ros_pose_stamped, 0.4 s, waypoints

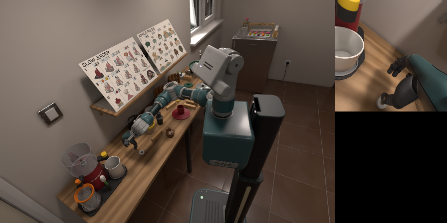R 551 -57 870, 3 3 -100, 97 -26 2, 47, tips 15 16 124, 24 78 125, 6 78 125, -10 40 66, -21 39 60. Base. Camera 82 503 1661, 26 -73 -63, -96 -25 -12
pose: {position: {x: 0.5509, y: -0.0570, z: 0.8705}, orientation: {x: -0.793, y: -0.609, z: -0.019, w: 0.003}}
gripper: {position: 0.0466}
thumb: {thumb_x: 0.0145, thumb_y: 0.0162, thumb_z: 0.1241}
index: {index_x: 0.0240, index_y: 0.0778, index_z: 0.1251}
middle: {middle_x: 0.0065, middle_y: 0.0779, middle_z: 0.1250}
ring: {ring_x: -0.0098, ring_y: 0.0405, ring_z: 0.0657}
little: {little_x: -0.0213, little_y: 0.0389, little_z: 0.0596}
base: {forward: 0.0000, left: 0.0000, turn_left: 0.000}

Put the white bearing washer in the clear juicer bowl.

pose: {position: {x: 0.5210, y: -0.0911, z: 0.8013}, orientation: {x: -0.743, y: -0.669, z: 0.003, w: -0.006}}
gripper: {position: 0.0470}
thumb: {thumb_x: 0.0147, thumb_y: 0.0160, thumb_z: 0.1241}
index: {index_x: 0.0239, index_y: 0.0773, index_z: 0.1249}
middle: {middle_x: 0.0065, middle_y: 0.0780, middle_z: 0.1250}
ring: {ring_x: -0.0099, ring_y: 0.0405, ring_z: 0.0655}
little: {little_x: -0.0210, little_y: 0.0390, little_z: 0.0592}
base: {forward: 0.0001, left: 0.0001, turn_left: 0.000}
